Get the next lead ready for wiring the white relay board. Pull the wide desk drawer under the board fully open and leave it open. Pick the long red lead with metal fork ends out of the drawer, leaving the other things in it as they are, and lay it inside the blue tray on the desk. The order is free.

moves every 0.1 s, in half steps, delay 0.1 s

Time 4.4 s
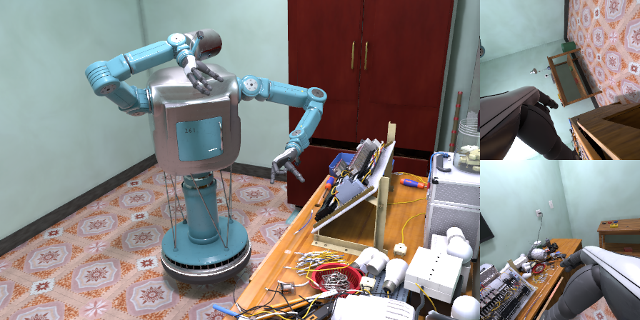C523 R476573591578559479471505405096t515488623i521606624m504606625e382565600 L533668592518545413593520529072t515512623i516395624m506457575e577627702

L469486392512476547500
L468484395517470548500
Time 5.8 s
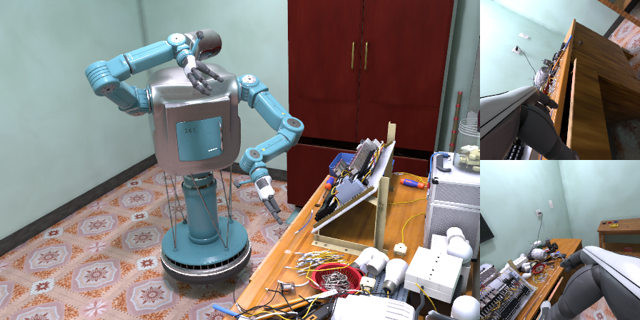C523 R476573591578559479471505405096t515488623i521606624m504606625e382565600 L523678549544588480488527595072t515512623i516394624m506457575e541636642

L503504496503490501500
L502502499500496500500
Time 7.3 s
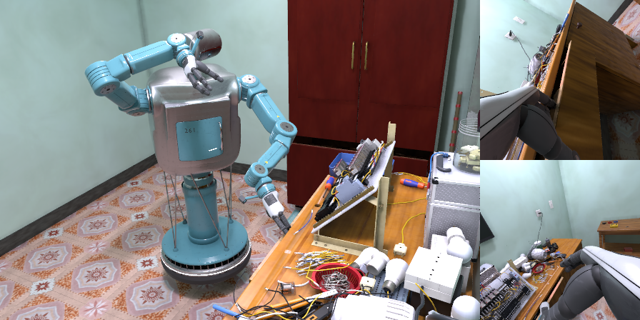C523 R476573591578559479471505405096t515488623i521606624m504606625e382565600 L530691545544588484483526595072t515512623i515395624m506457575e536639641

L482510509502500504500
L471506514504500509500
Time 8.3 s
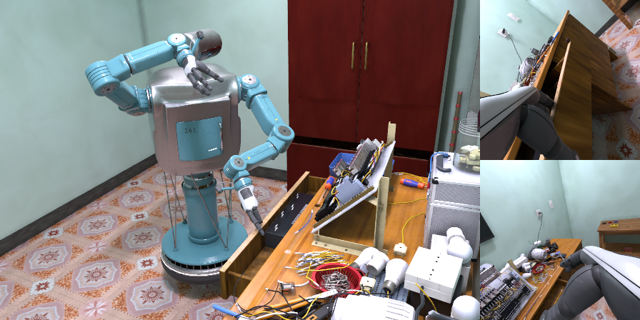C523 R476573591578559479471505404096t515488623i521606624m504606625e382565600 L501690560531594489479518596073t515512623i514392622m506457575e532644642

L405510551
L405510551504502500500i505510504e454514493
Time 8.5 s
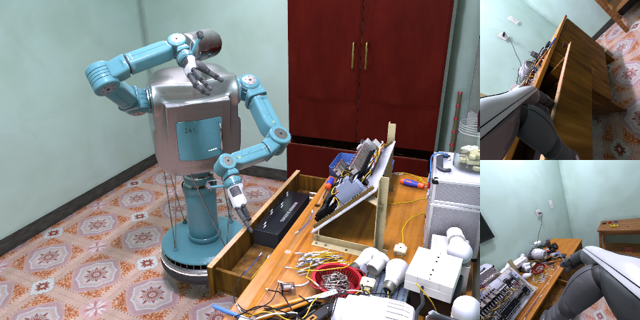C523 R476573591578559479471505404096t515488623i521606624m504606625e382565600 L492690564531594489479518596073t515512623i514393623m506457575e528646642

L408510549i505510504
L414510547i505511504
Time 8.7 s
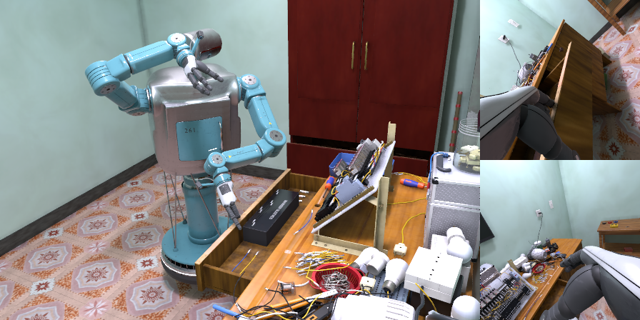C523 R476573591578559479471505404096t515488623i521606624m504606625e382565600 L483690569531594488479519596072t515512623i515393623m506457575e523647641

L429512542
L446512531i504510503
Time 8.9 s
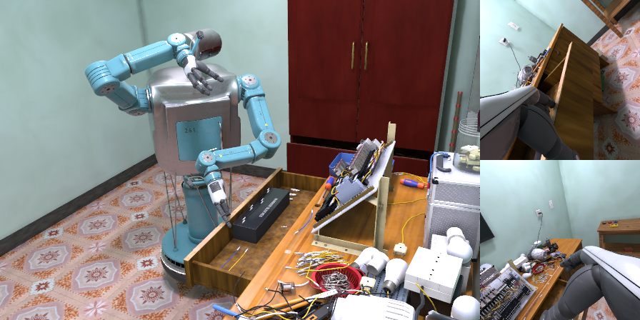C523 R476573591578559479471505404096t515488623i521606624m504606625e382565600 L475690573531594488479519596072t515512623i516395624m506457575e518648641

L468512520
hold
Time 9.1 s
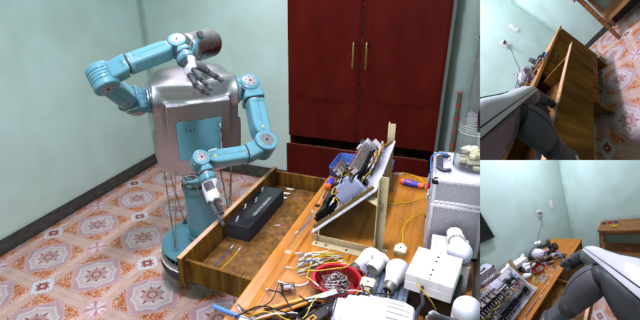C523 R476573591578559479471505404096t515488623i521606624m504606625e382565600 L472690575531594488479519596071t515512623i516396624m506457575e517649640

Li503507502
hold
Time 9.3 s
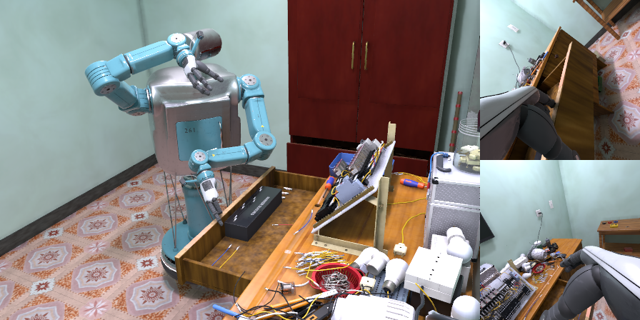C523 R476573591578559479471505404096t515488623i521606624m504606625e382565600 L472690575531594488479519596071t515512623i516396624m506457575e516649640

Li503506502
Li503507502
L494512505i503508502
L488512508i502509502
L485512510i502510503
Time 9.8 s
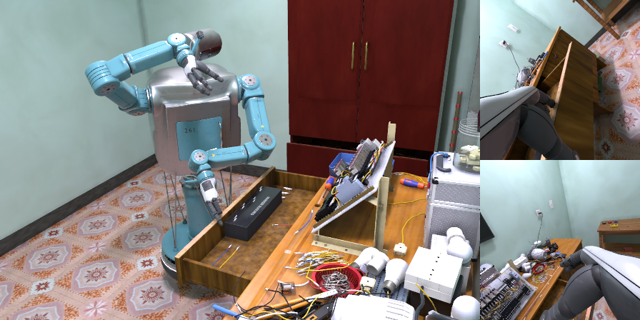C523 R476573591578559479471505404096t515488623i521606624m504606625e382565600 L471690575531594489479519596071t515512623i516397624m506457575e515649640

L484510512i503511503
L486510512i503512503
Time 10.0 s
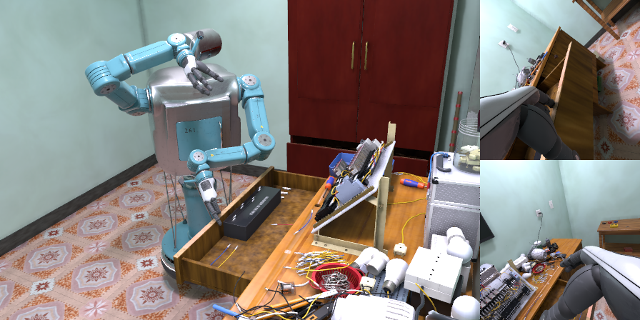C523 R476573591578559479471505404096t515488623i521606624m504606625e382565600 L470690576531594489479519596071t515512623i515397624m506457575e514649640

L487512511i503514503
L487512511e496496495
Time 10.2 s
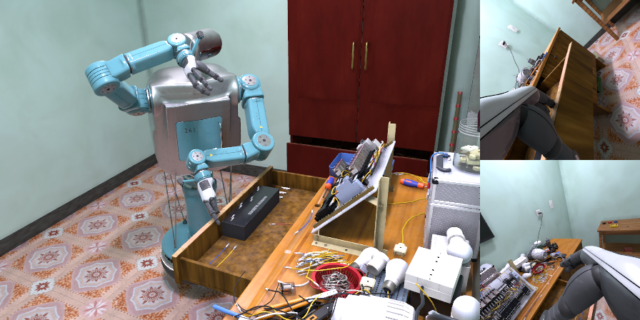C523 R476573591578559479471505404096t515488623i521606624m504606625e382565600 L469690577531594488479519596070t515512623i516399624m506457575e513650641

L486512512i503512503e496490493
L484510512e494490492
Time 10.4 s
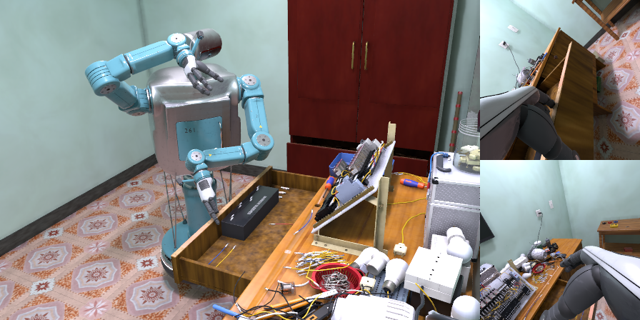C523 R476573591578559479471505404096t515488623i521606624m504606625e382565600 L468690577531594489479519596070t515512623i515397624m506457575e513648639

L500500500500500500500e501502502
hold
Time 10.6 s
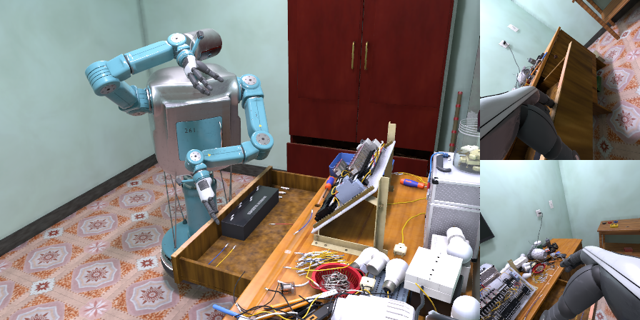C523 R476573591578559479471505404096t515488623i521606624m504606625e382565600 L468690577531594488478519596070t515512623i515398624m506457575e513648639

hold
Li502509502
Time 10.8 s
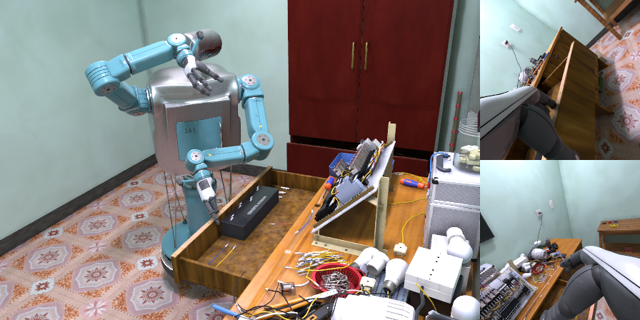C523 R476573591578559479471505404096t515488623i521606624m504606625e382565600 L469689576532594488478520595068t515512623i517401625m506457575e513648640

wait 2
L499498503i501509502
L503490501
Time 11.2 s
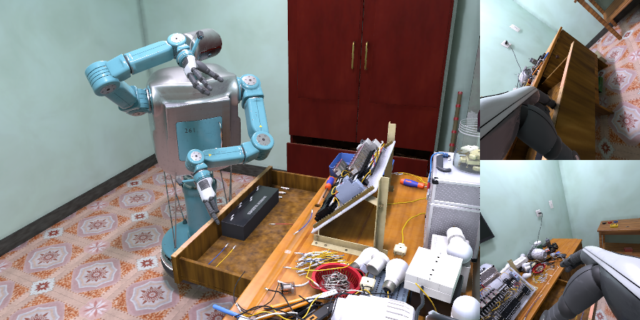C523 R476573591578559479471505404096t515488623i521606624m504606625e382565600 L469689576532594488478520596068t515512623i517402626m506457575e513648640

L501468502
L499450503i500505501
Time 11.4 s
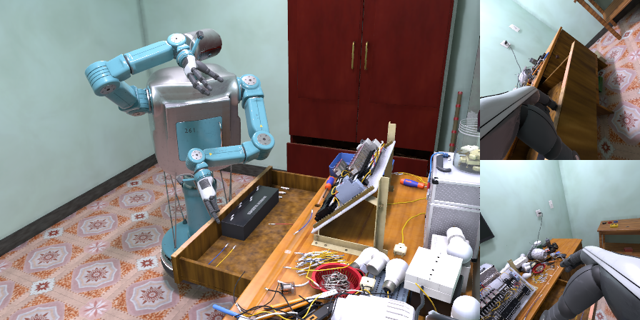C523 R476573591578559479471505404096t515488623i521606624m504606625e382565600 L469686576531594488478519596065t515512623i517408627m506457575e514647639

L501462502
Li498490498
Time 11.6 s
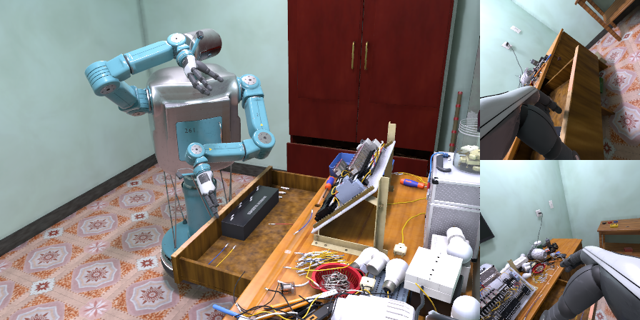C523 R476573591578559479471505404096t515488623i521606624m504606625e382565600 L469682576531594488479519596064t515512623i517410627m506457575e514646638

L500500500i498486497
Li498487497
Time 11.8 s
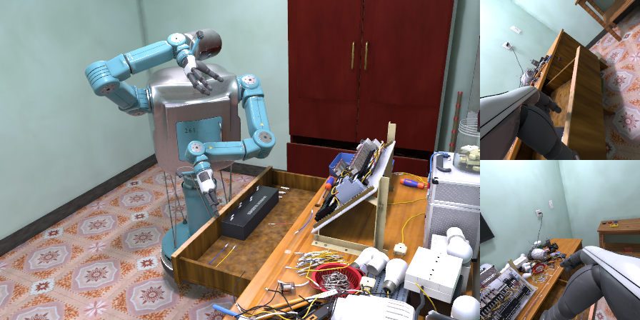C523 R476573591578559479471505404096t515488623i521606624m504606625e382565600 L469682576531594489479519596067t515512623i516404627m506457575e515646638

hold
L509492500503502501500t500495501i500508501
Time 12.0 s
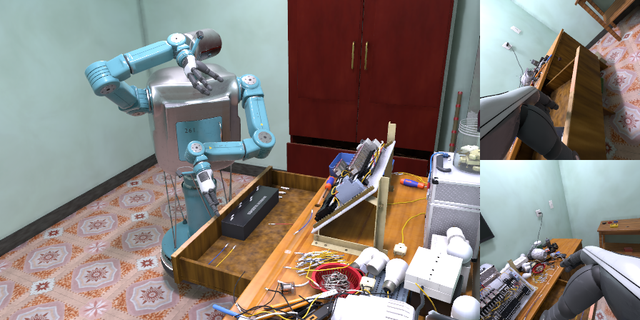C523 R476573591578559479471505404096t515488623i521606624m504606625e382565600 L469682577531594489479519596071t515512623i515396624m506457575e515646638

L524480504504508505500t500489501i500513501
L550472507508512507500t500485501i500511500
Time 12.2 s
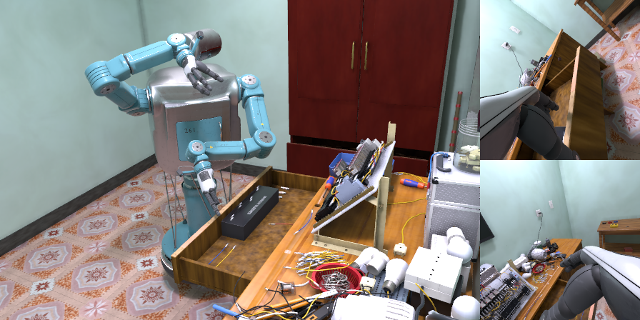C523 R476573591578559479471505404096t515488623i521606624m504606625e382565600 L471680577530595489481517597062t515507624i515405627m506457575e518645638

L575470508512518510500t500487497e593484517
L596482509512522512500t500489491i500506490e612482532
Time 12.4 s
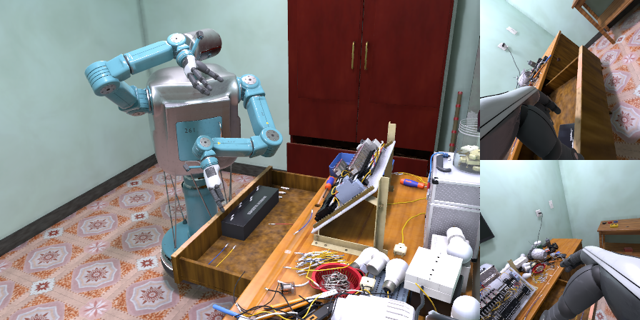C523 R476573591578559479471505404096t515488623i521606624m504606625e382565600 L479677578526596491486513598049t515497624i515410625m506457575e527644640

L608502507512524512500t500487483i500511483
L611520508511524513500i501511484
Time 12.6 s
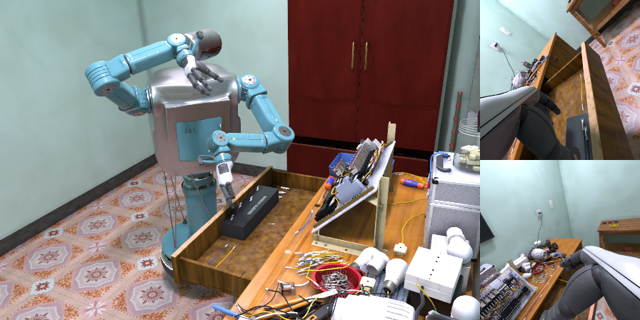C523 R476573591578559479471505404096t515488623i521606624m504606625e382565600 L490676579521597493495508600038t516490616i515418617m506457575e540643645

L610534511510524511500t500489490i501510490
L606546512508524512500t501489496i501510497
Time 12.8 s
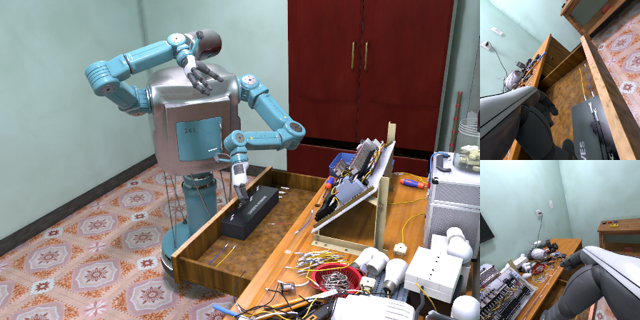C523 R476573591578559479471505404096t515488623i521606624m504606625e382565600 L498679579518598495501505600030t516485609i516422609m506457575e545642649

L600556513508522512500t501490499i501510500
L585566514506520513500t502491500i501505500e554490565
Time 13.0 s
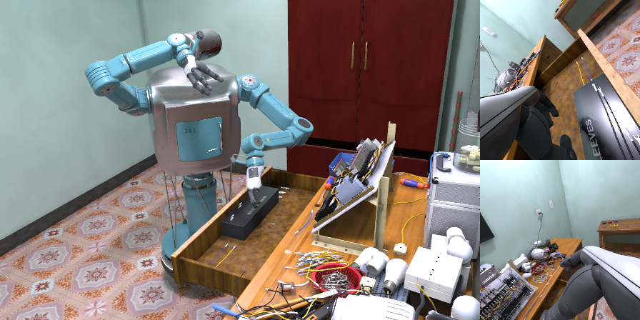C523 R476573591578559479471505404096t515488623i521606624m504606625e382565600 L512686581512599497512502599018t516476606i517430608m506457575e558641661

L563574516505520511500t501494500i501505500
L537568513504516509500t501496500i501504500
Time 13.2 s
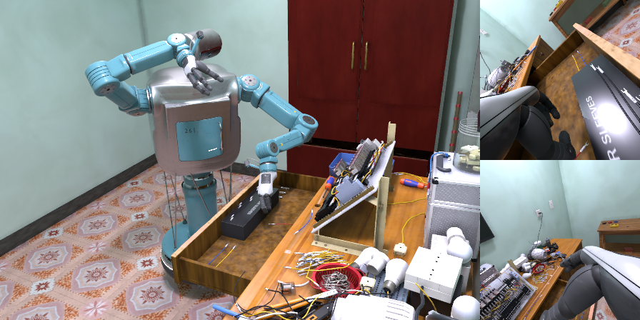C523 R476573591578559479471505404096t515488623i521606624m504606625e382566600 L519693583508600498519500598012t517472607i517432608m506457575e562641667

L514554511501510506500t499503499i501506498m500500498
L503532505i500502500m500500499
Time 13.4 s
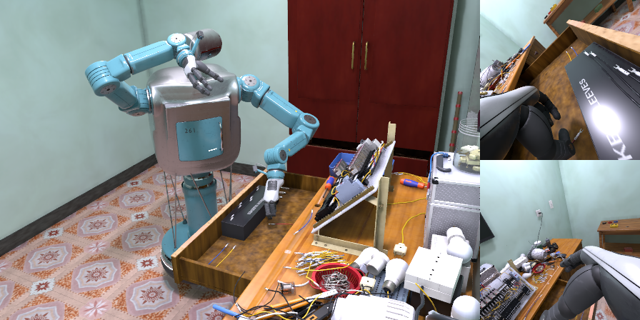C523 R476573591578559479471505404096t515488623i521606624m504606625e382565600 L521699584506600499523500597010t517471607i518436608m506457574e562642669

L499516503500502500500t500499500
Lt501495498i501505498m500500499
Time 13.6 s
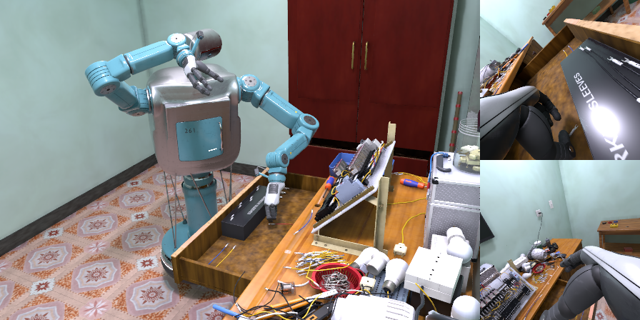C523 R476573591578559479471505404096t515488623i521606624m504606625e382565600 L521701584505600498524500597012t517473606i518436608m506457574e562643669

Lt501499500i499500500m500500501
Lt500499500i500501500
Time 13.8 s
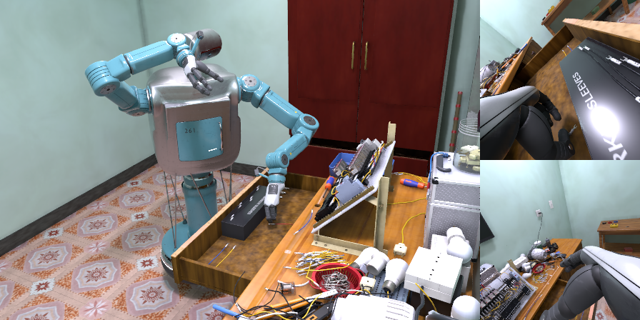C523 R476573591578559479471505404096t515488623i521606624m504606625e382565600 L521701584506600499524500597008t518470605i518438607m506457573e562643669

L502500499t500500501i499497501
L503506501
L503510501
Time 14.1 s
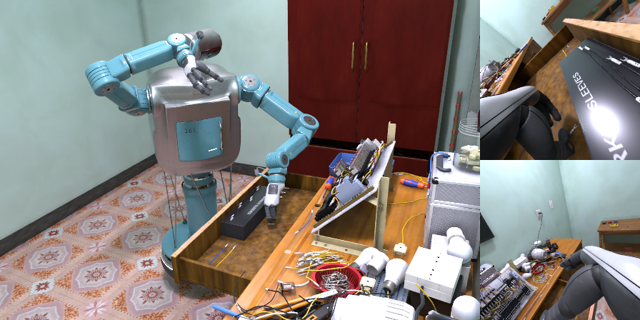C523 R476573591578559479471505404096t515488623i521606624m504606625e382565600 L521701584506600499524500597008t517470606i518437607m506457574e562643669

L504510503500498500500
L504510503
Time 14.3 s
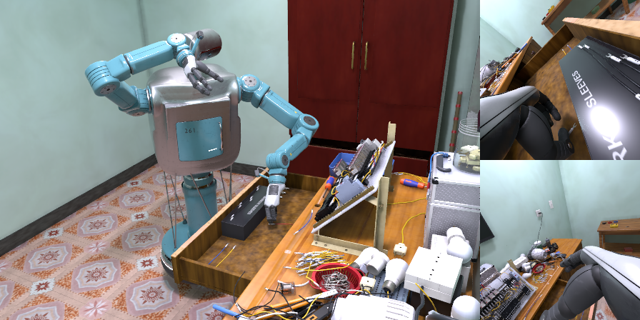C523 R476573591578559479471505404096t515488623i521606624m504606625e382565600 L521702584506600499524500597008t518470606i518436608m506457574e562643670

L504510503
L503510501
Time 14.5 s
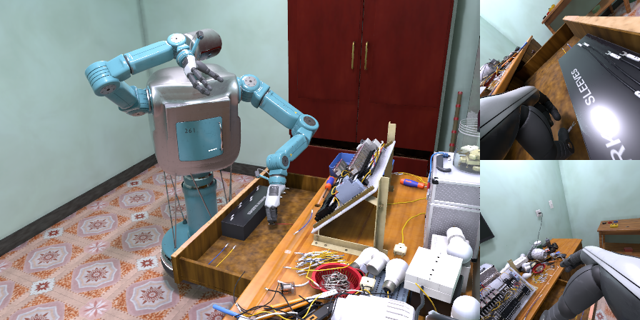C523 R476573591578559479471505404096t515488623i521606624m504606625e382565600 L521703585505600499523500597008t518470606i518436608m506457574e562643670

L503510501500498500500
L503510501
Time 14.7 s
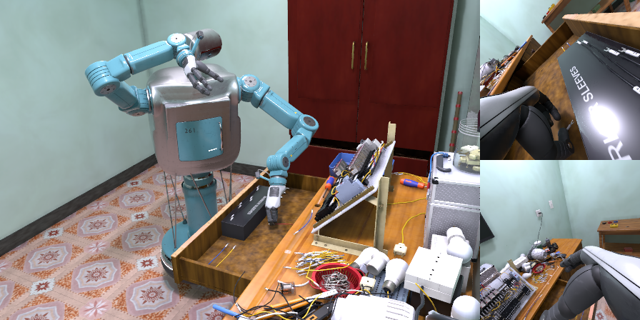C523 R476573591578559479471505404096t515488623i521606624m504606625e382565600 L522705585505600499523500597008t518470606i518436608m506457574e562644670

L503510501
L501510502
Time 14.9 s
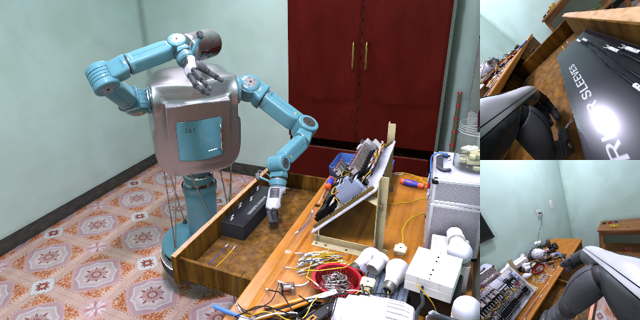C523 R476573591578559479471505404096t515488623i521606624m504606625e382565600 L522706585505600499523500597008t518470606i518436608m506457574e562644671

L501512502
L500512500
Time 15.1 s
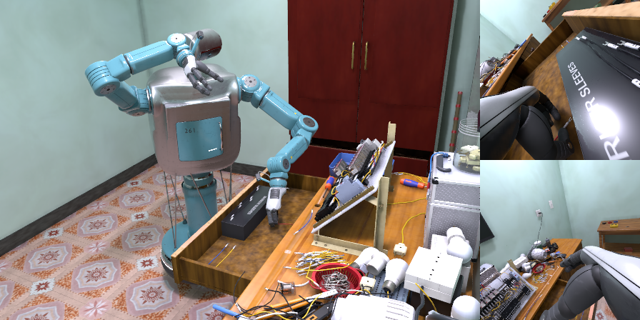C523 R476573591578559479471505404096t515488623i521606624m504606625e382565600 L522707585505600499523500597008t518470606i518436608m506457574e561645671

L500510500
L500510500
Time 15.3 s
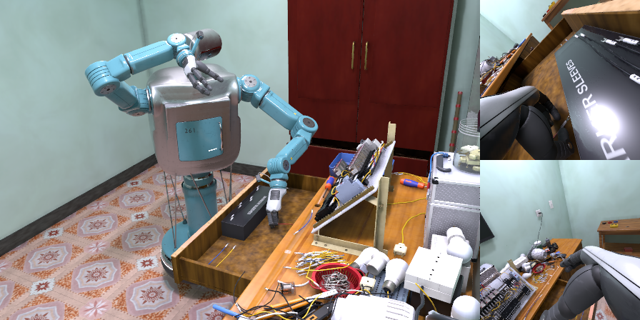C523 R476573591578559479471505404096t515488623i521606624m504606625e382565600 L522708585505600499523500597008t518470606i518436607m506457574e561645671

L498512501i500500501
L500500500
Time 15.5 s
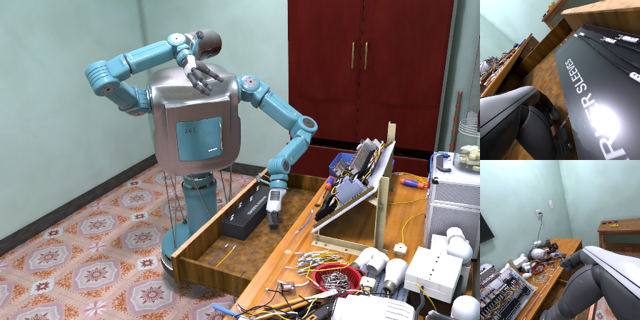C523 R476573591578559479471505404096t515488623i521606624m504606625e382565600 L522708585505600498523501597008t518470606i518437607m506457574e561645671

hold
hold
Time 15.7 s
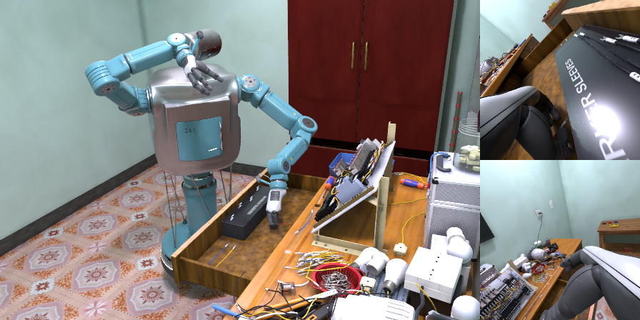C523 R476573591578559479471505404096t515488623i521606624m504606625e382566600 L522708585505600499523500597008t518470606i518437607m506457574e561645671

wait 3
Lt500497501i500503501
L499502503t500495500i500505500
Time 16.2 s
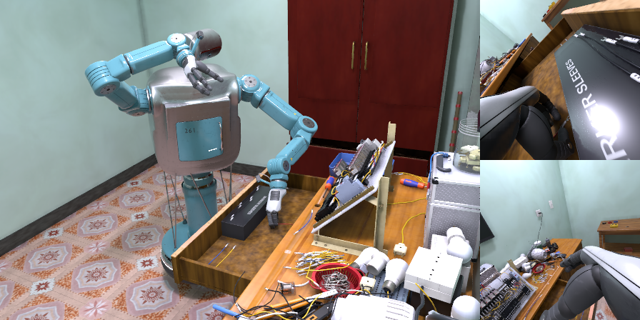C523 R476573591578559479471505404096t515488623i521606624m504606625e382565600 L522708585505600499523500597008t518470606i518437608m506457574e561645671

hold
Li501505500
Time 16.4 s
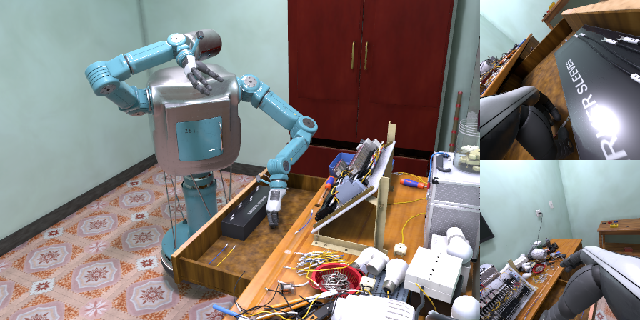C523 R476573591578559479471505404096t515488623i521606624m504606625e382565600 L522708585505600499523500597003t518467607i518440608m506457574e561645671

Lt500498500i501505500
hold
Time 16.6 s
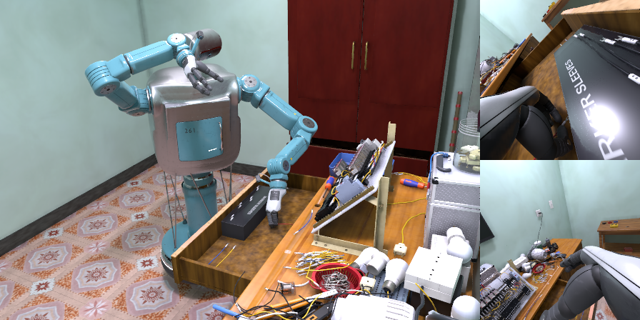C523 R476573591578559479471505404096t515488623i521606624m504606625e382565600 L522708585505600499523500597000t518465606i519442608m506457574e561645671

L500502500t500498500i500505500
Lt500498500i500504500
